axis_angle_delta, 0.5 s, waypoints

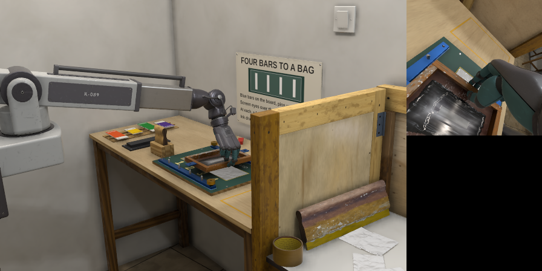R 693 -162 58, 0 23 -97, 0 -97 -23, 10, tips 15 35 121, 24 60 122, 7 60 122, -8 29 64, -17 31 57. Base. Camera -258 -1422 645, 53 79 -29, 82 -57 -4

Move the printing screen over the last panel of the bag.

position: 0.0 -2.9 -0.2; rotation: -0.58 -0.77 0.27 1.0; gripper: 0.0; thumb: 0.2 1.9 -0.8; index: -0.1 -0.7 -0.2; middle: -0.1 -1.1 -0.5; ring: 0.0 0.0 -0.1; little: 0.0 0.0 0.1
base: 0.0 0.0 0.0
